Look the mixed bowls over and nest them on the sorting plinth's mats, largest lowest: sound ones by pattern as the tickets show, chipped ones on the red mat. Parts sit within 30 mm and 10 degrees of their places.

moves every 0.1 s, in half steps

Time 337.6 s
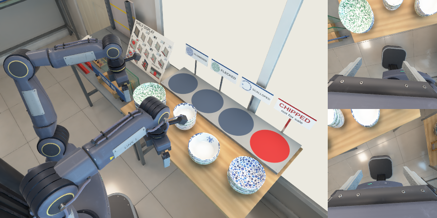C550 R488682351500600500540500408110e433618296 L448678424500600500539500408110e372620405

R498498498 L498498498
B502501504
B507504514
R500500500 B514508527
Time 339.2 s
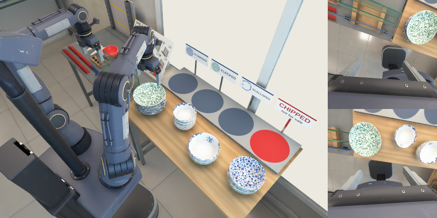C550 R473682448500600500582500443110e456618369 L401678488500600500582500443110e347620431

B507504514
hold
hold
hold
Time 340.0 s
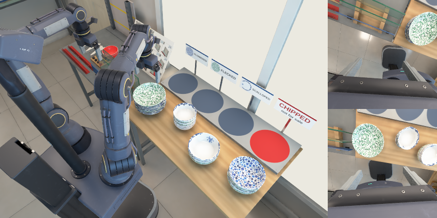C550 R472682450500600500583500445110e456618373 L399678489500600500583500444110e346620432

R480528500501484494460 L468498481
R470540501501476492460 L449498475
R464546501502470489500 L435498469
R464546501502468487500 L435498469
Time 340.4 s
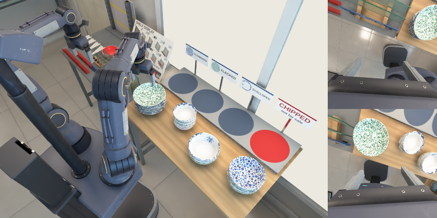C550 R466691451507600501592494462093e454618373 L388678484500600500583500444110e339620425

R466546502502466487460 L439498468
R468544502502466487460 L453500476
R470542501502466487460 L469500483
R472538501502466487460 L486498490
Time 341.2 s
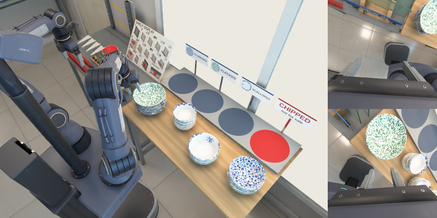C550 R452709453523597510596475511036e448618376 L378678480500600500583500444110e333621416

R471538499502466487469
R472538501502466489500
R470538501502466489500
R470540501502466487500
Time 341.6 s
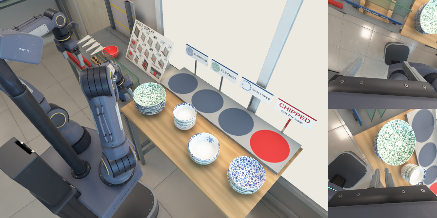C550 R446718453528594518588467535012e443619378 L378678480500600500583500444110e333621416

R468544502500466488500
R465548500500466488500
R465548500502468487500e455512518
R468544502503472491500e456512516
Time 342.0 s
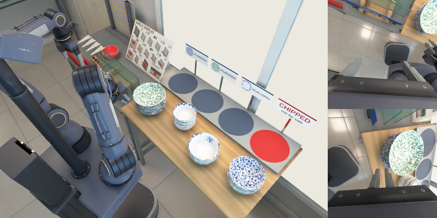C550 R439729454532591525573459555012e435621383 L378678480500600500583500444110e333621416

R474532501501480494500
R487518498
hold
hold
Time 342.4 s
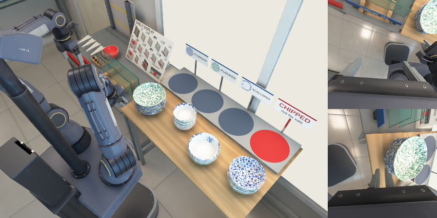C550 R436732454532591527568458560012e431623385 L378678480500600500583500444110e333621416

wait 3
L501498496
R501496496 L501496494
hold
hold
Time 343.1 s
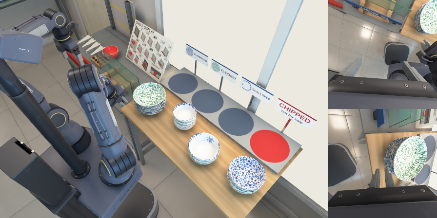C550 R436732454532591527568458560012e431623385 L378677479500600500583500444110e332621416

hold
R518500507
R538504518502498500500
R552514527
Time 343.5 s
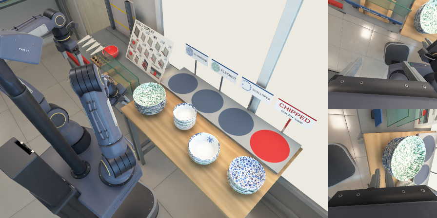C550 R440732456532591528568458560012e433623386 L378677479500600500583500444110e332621416

R556524530
R543532525
R528536517
R514532510
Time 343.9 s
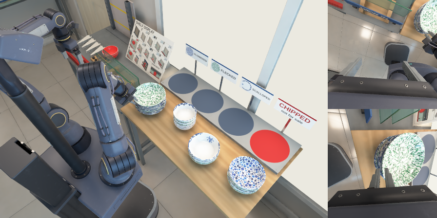C550 R449739462532591528568458560012e435627394 L378677479500600500583500444110e332621416

R509522504
R504512501
R504506499
hold
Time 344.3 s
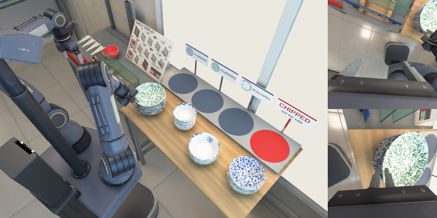C550 R450743463532590528568457560012e434629397 L378677479500600500583500444110e332621416

hold
R500500498500500500488
hold
hold
hold
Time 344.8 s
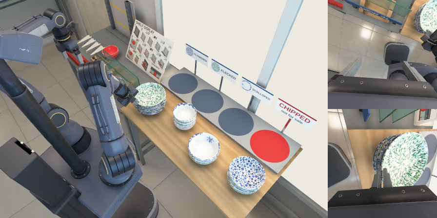C550 R450743464532590528568457560004e434629397 L378677479500600500583500444110e332621416

hold
hold
R501498496
R501486496
R501474496
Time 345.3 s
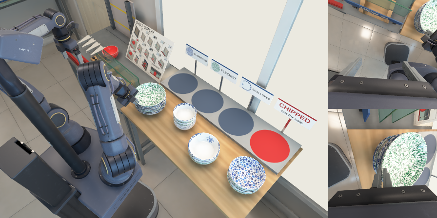C550 R450742463532590529567457560004e434628397 L378677479500600500583500444110e332621416

R502464498499500504500
R502460500495500505500
R507458503492500510500
R507458505490500512500
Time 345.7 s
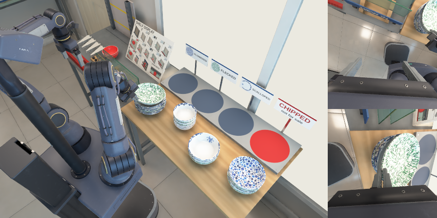C550 R451734464528593524570463562004e443625393 L378677479500600500583500444110e332621416

R507450507488500514500
R507446507487500517500
R507446503490500512500
R504450499497500505500
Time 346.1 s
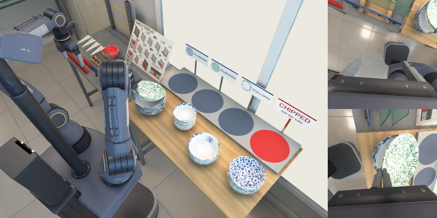C550 R452724465517598514573478565004e453624391 L378677479500600500583500444110e332621416

R502456500500500502500
R502468500
R500484500
R500492498
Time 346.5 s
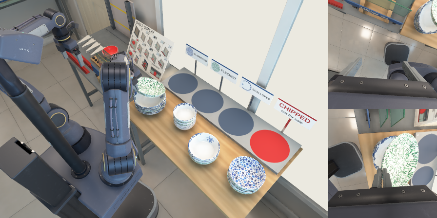C550 R453718465515598514573480565004e455623389 L378677479500600500583500444110e332621416

hold
R502496498504500497500
hold
hold
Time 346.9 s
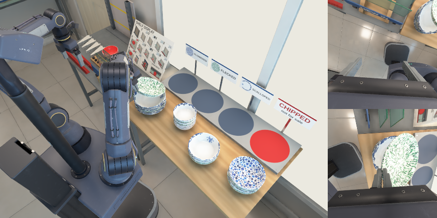C550 R453718465516598515573479564004e455623388 L378677479500600500583500444110e332621416

R514488499
R533482500502502498500
R560488503502506498500
R581500508502510498500
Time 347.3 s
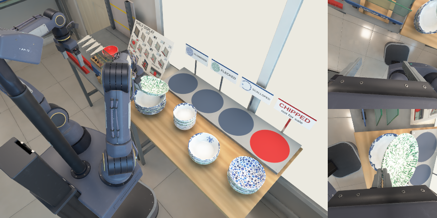C550 R459716466516598514574478563004e457623388 L378677479500600500583500444110e332621416

R598510513502512498500
R604516514502514498500
R608520515502516498500
R608520515502518498500
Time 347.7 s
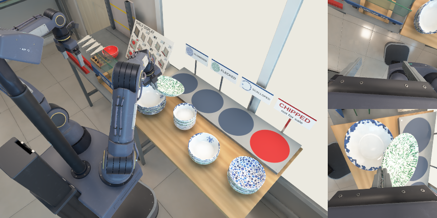C550 R481720469518598512581478555004e465627392 L378677479500600500583500444110e332621416

R608522515502518498500
R606520515502518498500
R606520515502518498500
R609522517502518498500
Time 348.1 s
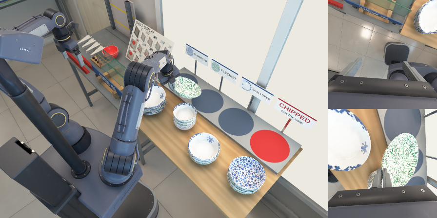C550 R505725473519598509587479544004e474634399 L378677479500600500583500444110e332621416

R609524517502516498500
R608526515501516496500
R606530515501514496500
R600536512501512496500
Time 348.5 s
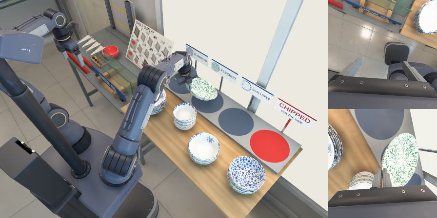C550 R528732477520598507592479533004e484646407 L378677479500600500583500444110e332621416

R572550507504508491500
R539560501505504485500
R506556497508502476500
R483546495511502470500e447488524
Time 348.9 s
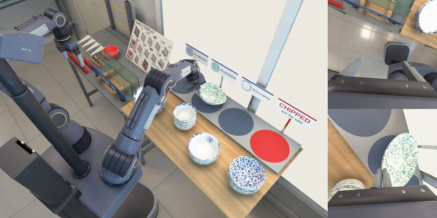C550 R539745478530595509591469528004e486653411 L379677479500600500583500444110e332621416

R476536492511500470500e436488530
R480530491508498474500e438496530
R487524494506500479500e445504530
R489518496507500480500e452510527
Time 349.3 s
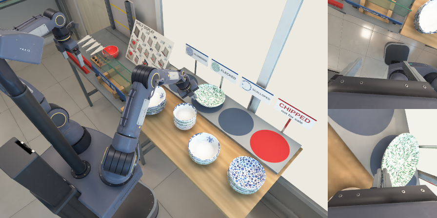C550 R535752477547587515583451526004e474652417 L378677479500600500583500444110e332621416

R493512495505500485500e461510521
R495506495502500489500e469510518
R497502496501500494500
R498502498502500498510
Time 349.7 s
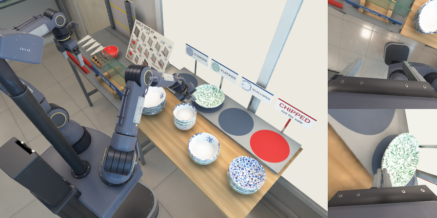C550 R534755476553583516579444525004e467653420 L378677479500600500583500444110e332621416

R500500498500500498509
hold
hold
hold
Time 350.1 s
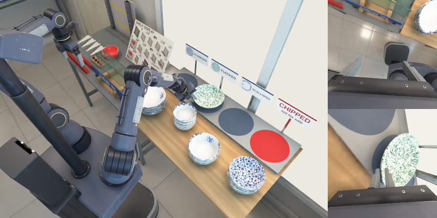C550 R534755476554583516579444525013e467654420 L378677479500600500583500444110e332621416

hold
hold
R491482494
R476464490
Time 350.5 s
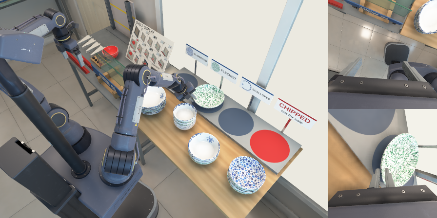C550 R533753476554583516579444525013e466653420 L379677479500600500583500444110e332621416

R457442486500498502500
R440432482500494502500
R421438478498492502500
R404454475499490504500
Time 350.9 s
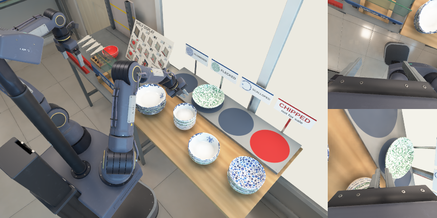C550 R518740472552584518578445529013e458641412 L378677479500600500583500444110e332621416

R396470474497488505500e442456462
R392480475497486505500
R394490475497486505500
R389494473497484507500
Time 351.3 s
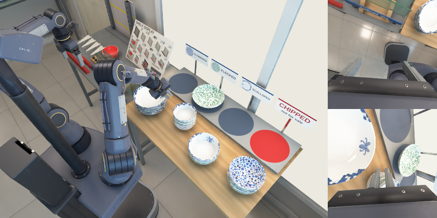C550 R495736467547586522576448538013e446632403 L378677479500600500583500444110e332621416

R391496473497484507500
R391496473497484507500
R389498473497484507500
R390498475497484507500
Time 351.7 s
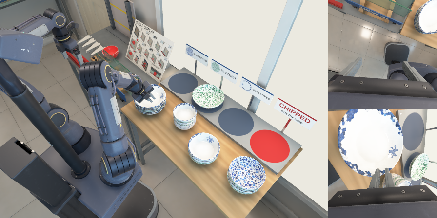C550 R470736462540588526573452549013e437627395 L378677479500600500583500444110e332621416

R394498475497486505500
R394496475497486505500
R389496473497488507500
R394496475497488505500
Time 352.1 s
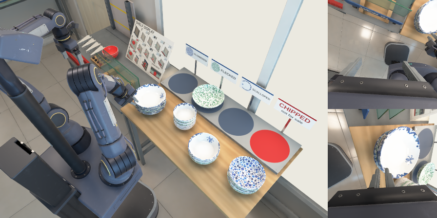C550 R447735457534590528570456557013e429625388 L378677479500600500583500444110e332621416

R415498479499490504500
R440498484
R470498491498498502500
hold
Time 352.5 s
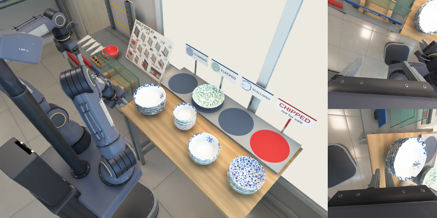C550 R436735455532591528568457560013e425624385 L378677479500600500583500444110e332621416

R502500498
hold
R504500499
R520500507
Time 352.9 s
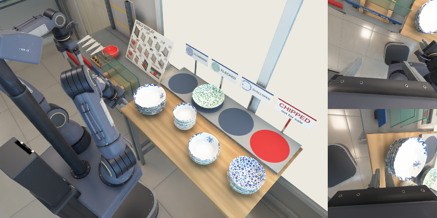C550 R436735455531591528568458560013e425624385 L378677479500600500583500444110e332621416

R538502518
R553510525
R556522528
R543532523
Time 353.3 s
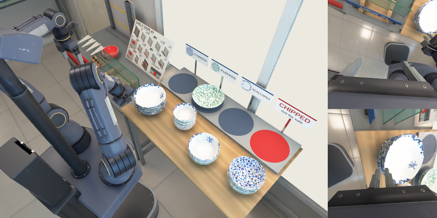C550 R447739461531591528568458560013e430626391 L378677479500600500583500444110e332621416

R527536515
R516532509
R511522506
R507512503
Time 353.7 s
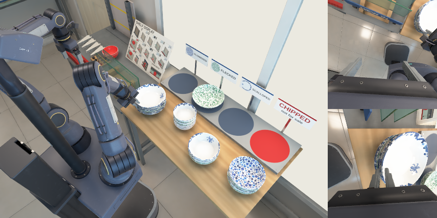C550 R450745463531591528568458560013e430630398 L378677479500600500583500444110e332621416

R504506499
hold
hold
R499500496500500498488
hold
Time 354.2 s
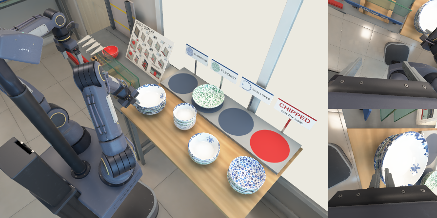C550 R450746463532591528568458560012e429631399 L378677479500600500583500444110e332621416

hold
hold
hold
hold
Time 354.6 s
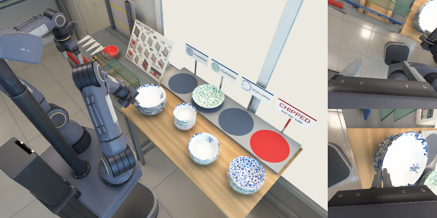C550 R450746463532590528568457560004e428631399 L378677479500600500583500444110e332621416

R502498498
R502488498500500502500
R502474498
R502464498498500502500
